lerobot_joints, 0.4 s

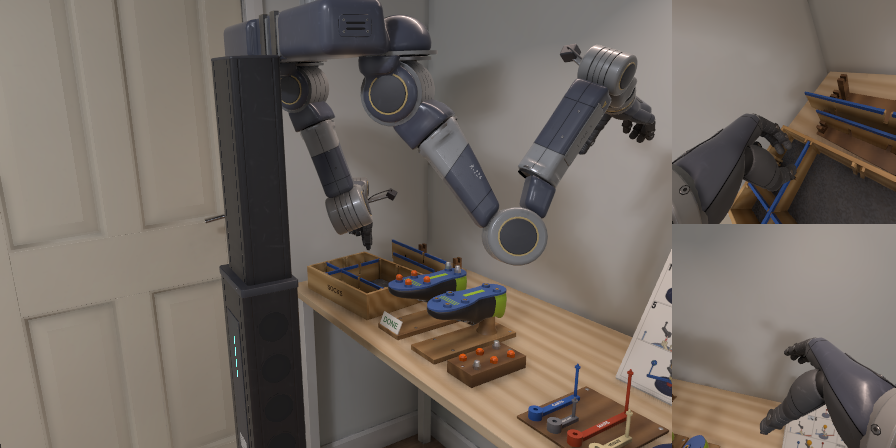R joints 50 44 -23 106 58 -90 18, 521 -266 514, 23 54 -81, 97 -7 23, 96, tips 15 -12 123, 21 106 124, 4 106 125, -13 107 122, -28 104 102. L joints -54 23 113 93 -20 -44 9, 379 452 138, 12 -1 -99, -42 -91 -4, 22, tips 15 -28 124, 23 -65 125, 6 -66 125, -10 -40 66, -21 -40 60. Torso joints 763. Base. Camera -432 -1042 664, 41 87 -26, 90 -44 -4
{"right_j1.pos": 49.5, "right_j2.pos": 43.9, "right_j3.pos": -22.9, "right_j4.pos": 105.8, "right_j5.pos": 58.3, "right_j6.pos": -90.2, "right_j7.pos": 18.1, "right_grip.pos": 100, "right_thumb_x.pos": 14.9, "right_thumb_y.pos": -12.0, "right_thumb_z.pos": 123.1, "right_index_x.pos": 21.1, "right_index_y.pos": 105.6, "right_index_z.pos": 124.2, "right_middle_x.pos": 3.9, "right_middle_y.pos": 106.3, "right_middle_z.pos": 125.3, "right_ring_x.pos": -12.6, "right_ring_y.pos": 106.7, "right_ring_z.pos": 121.6, "right_little_x.pos": -28.1, "right_little_y.pos": 104.4, "right_little_z.pos": 102.2, "left_j1.pos": -54.0, "left_j2.pos": 22.9, "left_j3.pos": 112.6, "left_j4.pos": 92.9, "left_j5.pos": -20.4, "left_j6.pos": -44.2, "left_j7.pos": 9.0, "left_grip.pos": 23, "left_thumb_x.pos": 14.8, "left_thumb_y.pos": -28.2, "left_thumb_z.pos": 124.1, "left_index_x.pos": 23.5, "left_index_y.pos": -65.1, "left_index_z.pos": 125.3, "left_middle_x.pos": 6.5, "left_middle_y.pos": -65.7, "left_middle_z.pos": 124.9, "left_ring_x.pos": -10.0, "left_ring_y.pos": -40.3, "left_ring_z.pos": 65.9, "left_little_x.pos": -21.4, "left_little_y.pos": -39.6, "left_little_z.pos": 59.5, "t1.pos": 763.2, "forward.pos": 0.0, "left.pos": 0.0, "turn_left.pos": 0.0}

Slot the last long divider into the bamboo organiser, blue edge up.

{"right_j1.pos": 49.5, "right_j2.pos": 43.9, "right_j3.pos": -22.9, "right_j4.pos": 105.7, "right_j5.pos": 58.3, "right_j6.pos": -90.2, "right_j7.pos": 18.1, "right_grip.pos": 100, "right_thumb_x.pos": 14.9, "right_thumb_y.pos": -12.0, "right_thumb_z.pos": 123.1, "right_index_x.pos": 21.1, "right_index_y.pos": 105.6, "right_index_z.pos": 124.3, "right_middle_x.pos": 3.9, "right_middle_y.pos": 106.3, "right_middle_z.pos": 125.3, "right_ring_x.pos": -12.6, "right_ring_y.pos": 106.7, "right_ring_z.pos": 121.6, "right_little_x.pos": -28.2, "right_little_y.pos": 104.3, "right_little_z.pos": 102.2, "left_j1.pos": -31.9, "left_j2.pos": 17.4, "left_j3.pos": 79.5, "left_j4.pos": 86.4, "left_j5.pos": -15.3, "left_j6.pos": -50.9, "left_j7.pos": -10.2, "left_grip.pos": 23, "left_thumb_x.pos": 14.8, "left_thumb_y.pos": -28.0, "left_thumb_z.pos": 124.2, "left_index_x.pos": 23.5, "left_index_y.pos": -65.4, "left_index_z.pos": 125.3, "left_middle_x.pos": 6.4, "left_middle_y.pos": -65.7, "left_middle_z.pos": 124.9, "left_ring_x.pos": -10.0, "left_ring_y.pos": -40.1, "left_ring_z.pos": 65.9, "left_little_x.pos": -21.5, "left_little_y.pos": -39.6, "left_little_z.pos": 59.1, "t1.pos": 763.5, "forward.pos": 0.0, "left.pos": 0.0, "turn_left.pos": 0.0}
